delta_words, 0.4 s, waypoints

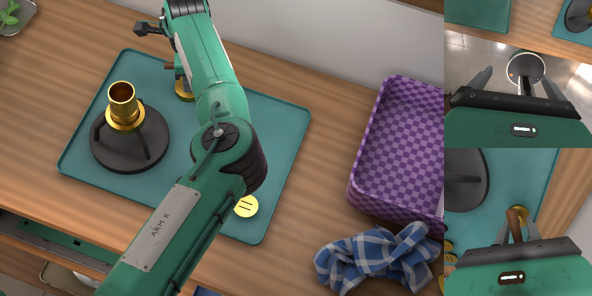R -44 1282 866, 0 100 0, 1 0 100, 36. L -502 995 637, 1 100 -1, 95 -1 -32, 110. Camera 2095, 2 88 48, 100 -2 0

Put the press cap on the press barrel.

R right 0 ccw 1 close 23 L right 0 tipleft 1
